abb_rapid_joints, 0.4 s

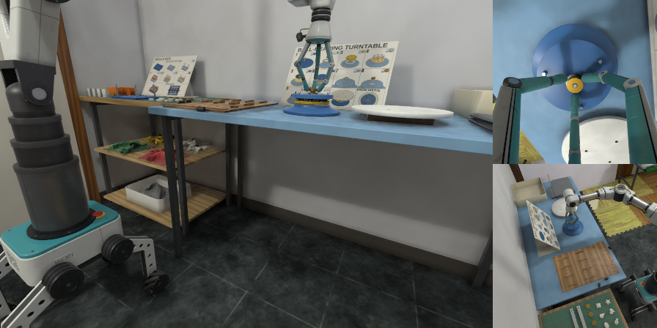R joints 108 69 -101 66 94 -90 47, 582 -669 865, 0 0 -100, 64 -76 0, 30, tips 0 -20 198, 17 9 198, -21 12 199. Torso joints 249. Base. Camera -274 -918 879, 81 49 -33, 52 -85 2
MoveAbsJ [107.6,68.5,-101.0,66.2,93.8,-89.9,47.2], vmax, fine, tool0;
g_MoveTo 30.0;
Set_thumb [0.0,-20.4,198.2];
Set_index [17.4,9.2,197.9];
Set_middle [-21.1,11.7,199.4];
Set_torso [249.1];
Set_base [0.0,0.0,0.0];

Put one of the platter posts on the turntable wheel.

MoveAbsJ [109.7,68.2,-99.7,65.7,93.2,-93.2,47.0], vmax, fine, tool0;
g_MoveTo 33.7;
Set_thumb [0.0,-23.4,199.2];
Set_index [20.1,11.3,199.3];
Set_middle [-21.7,11.6,199.3];
Set_base [0.1,-0.2,0.0];
